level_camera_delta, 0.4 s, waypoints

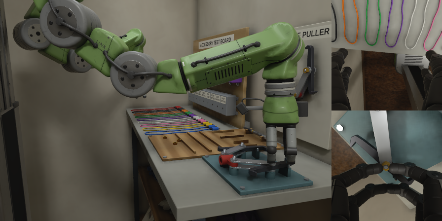R 253 217 533, 7 100 -2, 35 0 94, 8, tips 19 -12 131, 18 11 131, -18 5 129, -18 -5 129. L -137 140 1200, 0 100 0, 31 0 -95, 126, tips 18 74 147, 18 -74 147, -18 -74 147, -18 74 147. Base. Camera 259, 0 18 98, 100 1 0

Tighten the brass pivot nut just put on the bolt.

R499501500500500500498t500499500i500501500m500501500r500500501 L500500500 B500500500
